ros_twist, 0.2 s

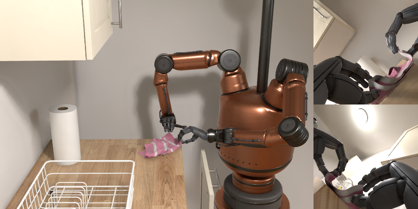R 409 -210 940, 66 64 -40, 29 27 92, 16, tips 13 26 105, 18 53 105, 4 55 105, -11 52 102. L 434 -115 939, 59 -56 -58, -41 40 -82, 13, tips 13 -28 104, 18 -54 105, 3 -54 105, -11 -52 102. Camera 1668 1024 1694, -65 -68 -33, -72 69 -1

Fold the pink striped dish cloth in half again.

right_twist: {linear: {x: -0.006, y: -0.004, z: -0.014}, angular: {x: 0.00, y: 0.00, z: 0.00}}
right_gripper: {position: 0.008}
right_thumb: {thumb_x: 0.000, thumb_y: 0.013, thumb_z: 0.001}
right_index: {index_x: 0.000, index_y: -0.012, index_z: 0.000}
right_middle: {middle_x: 0.000, middle_y: -0.016, middle_z: 0.000}
right_ring: {ring_x: 0.000, ring_y: -0.015, ring_z: 0.000}
left_twist: {linear: {x: -0.008, y: 0.010, z: -0.015}, angular: {x: 0.00, y: 0.00, z: 0.00}}
left_gripper: {position: 0.009}
left_thumb: {thumb_x: -0.002, thumb_y: -0.006, thumb_z: -0.001}
left_index: {index_x: 0.000, index_y: 0.013, index_z: 0.004}
left_middle: {middle_x: 0.000, middle_y: 0.012, middle_z: 0.001}
left_ring: {ring_x: 0.000, ring_y: 0.015, ring_z: 0.000}
